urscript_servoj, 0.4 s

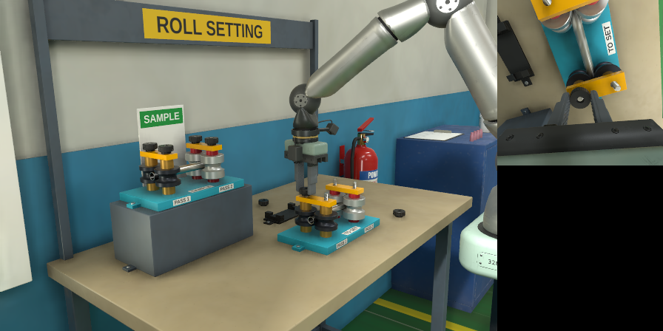R joints 55 23 -13 107 6 51 121, 237 -439 984, 0 0 -100, 21 98 0, 33. Torso joints 519. Base. Camera 1135 193 1272, -72 -66 -20, -67 74 -3
servoj([0.9664, 0.3979, -0.2233, 1.8667, 0.1073, 0.8922, 2.1134])
rq_move(179)
set_torso([0.519])
set_base([0.000, 0.000, 0.0000])

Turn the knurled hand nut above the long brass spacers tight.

servoj([0.9176, 0.3987, -0.2826, 1.8733, 0.1358, 0.8829, 2.3935])
rq_move(145)
